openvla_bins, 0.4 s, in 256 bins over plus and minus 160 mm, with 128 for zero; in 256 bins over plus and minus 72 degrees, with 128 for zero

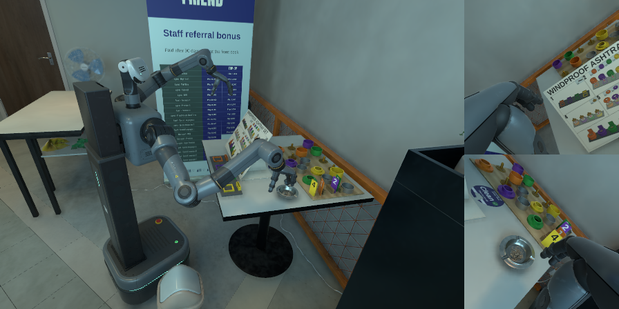R 217 138 1044, -5 88 47, 85 -21 49, 96, tips 17 -13 122, 29 107 123, 6 107 125, -13 40 71. L -63 -372 1434, -5 88 48, -95 11 -30, 96, tips 17 13 122, 29 -106 123, 6 -107 125, -18 -107 121. Base. Camera 1484, 5 -88 -48

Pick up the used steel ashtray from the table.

136 118 132 128 127 129 255 128 129 128 128 125 128 128 127 128 128 129 125 128 128 128 128 128 128 255 128 128 128 128 128 128 128 128 128 128 128 128 128 128 128
